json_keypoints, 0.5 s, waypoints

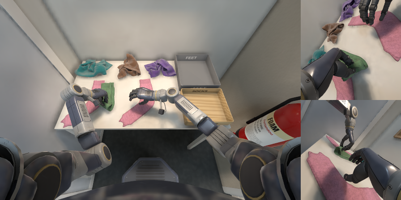R 494 89 865, 12 56 -82, 17 80 57, 50, tips 15 14 125, 21 79 126, 4 79 125, -13 80 122, -27 82 110. L 490 288 849, -8 4 -100, -87 48 9, 6, tips 15 -34 126, 21 -55 127, 4 -56 125, -13 -49 121, -28 -50 109. Base. Head 0 58. Camera 103 0 1509, 53 0 -85, 0 -100 0
{"right": {"points": [480.4, 22.1, 963.6, 488.2, 60.9, 844.9, 500.3, 117.4, 885.1], "thumb": [14.6, 13.9, 124.7], "index": [21.4, 79.4, 125.8], "middle": [4.3, 79.4, 125.2], "ring": [-12.6, 79.7, 121.8], "little": [-27.3, 81.6, 109.7]}, "left": {"points": [500.0, 283.2, 968.5, 478.9, 294.3, 850.1, 501.8, 281.8, 847.8], "thumb": [15.2, -34.4, 125.5], "index": [21.4, -55.1, 126.6], "middle": [4.2, -55.9, 125.5], "ring": [-12.6, -48.5, 121.3], "little": [-28.0, -50.4, 109.0]}, "base": [0.0, 0.0, 0.000], "head": [-0.001, 1.012]}

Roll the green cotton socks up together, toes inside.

{"right": {"points": [480.3, 21.9, 963.4, 488.1, 60.9, 844.9, 500.2, 117.2, 885.0], "thumb": [14.6, 14.0, 124.7], "middle": [4.4, 79.5, 125.1], "little": [-27.3, 81.8, 109.7]}, "left": {"points": [523.1, 267.1, 980.4, 473.5, 284.4, 872.0, 491.0, 278.0, 864.8], "thumb": [16.2, -53.8, 119.2], "index": [20.0, -44.4, 122.8], "middle": [3.8, -50.7, 123.5], "ring": [-12.2, -46.7, 120.4], "little": [-27.0, -49.4, 108.9]}, "base": [0.2, 0.0, 0.000]}
